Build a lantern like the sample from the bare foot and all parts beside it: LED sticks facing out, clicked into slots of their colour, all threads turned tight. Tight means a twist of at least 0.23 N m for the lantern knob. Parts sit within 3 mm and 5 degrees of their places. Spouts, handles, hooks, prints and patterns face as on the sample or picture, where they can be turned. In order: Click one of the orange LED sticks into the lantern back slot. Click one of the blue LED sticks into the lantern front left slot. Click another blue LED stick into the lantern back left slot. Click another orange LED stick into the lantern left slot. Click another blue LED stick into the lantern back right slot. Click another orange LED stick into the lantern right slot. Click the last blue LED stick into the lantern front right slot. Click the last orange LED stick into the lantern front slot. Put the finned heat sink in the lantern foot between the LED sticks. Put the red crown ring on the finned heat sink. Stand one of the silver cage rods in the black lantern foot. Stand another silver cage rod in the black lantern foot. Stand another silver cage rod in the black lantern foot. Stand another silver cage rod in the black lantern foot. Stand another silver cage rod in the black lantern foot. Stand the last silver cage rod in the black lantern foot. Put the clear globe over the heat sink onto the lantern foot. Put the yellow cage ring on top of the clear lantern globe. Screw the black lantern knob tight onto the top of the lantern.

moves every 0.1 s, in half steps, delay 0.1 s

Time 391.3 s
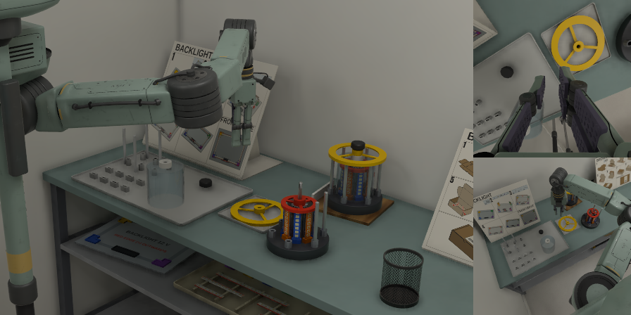C522 R496661696500600499535499406019e483610605

R408502601503496501500
R411502597
R410502598500496500500
R411502597500496500500e497500602
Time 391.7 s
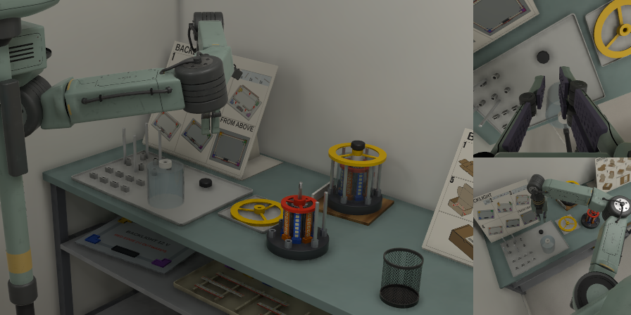C522 R480662713500600499537499407019e485608624

R411500597501496502500e492504604
R411502597
R416502593502498499500
R422500586502498499500
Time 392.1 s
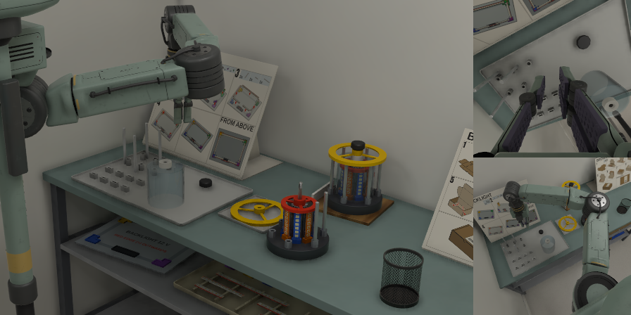C522 R462662733500600499539499408019e481608646

R433500571
R447502557
R462502541
R476500527
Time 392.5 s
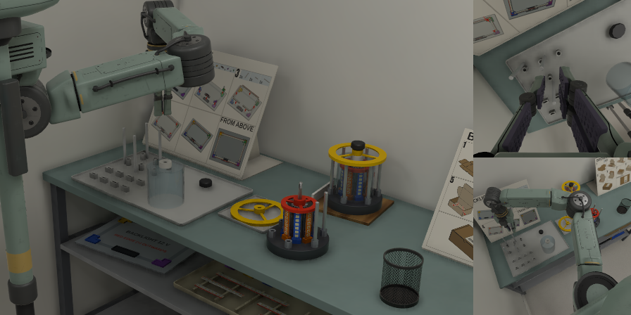C522 R451662746500600499540499408019e476607660

R490500513
hold
R500500500500498500500
hold
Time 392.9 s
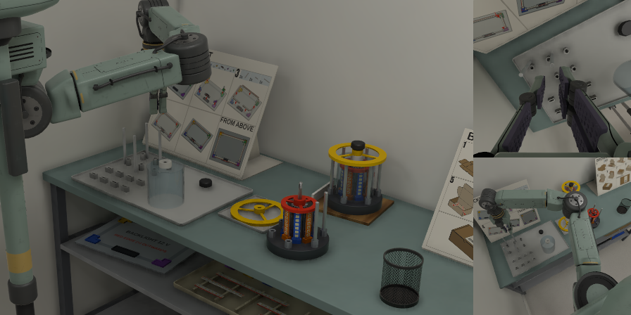C522 R449662747500600500540500408019e475607661

hold
R502514499
R504530499
R502550499
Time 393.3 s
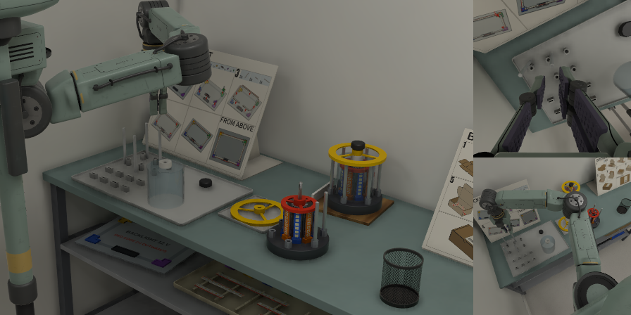C522 R449665747500600499540500409019e476608661

R501562502
R500560500
R500550500
R500532500
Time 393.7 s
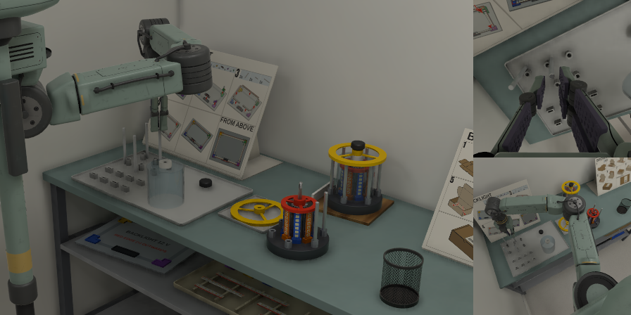C522 R450676747500600499540499409019e476614661

R500520500
R500508500
hold
R500500500
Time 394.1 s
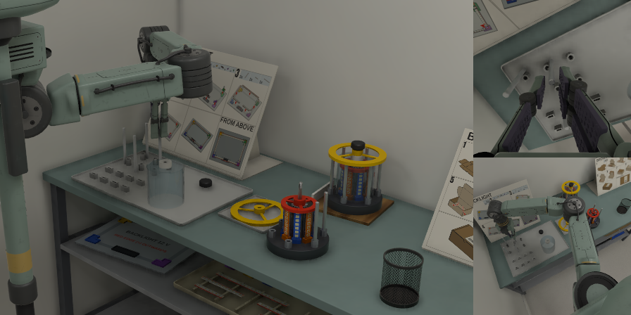C522 R449679747500600500540500409019e477615661

R500500500500500500481
hold
hold
hold
hold
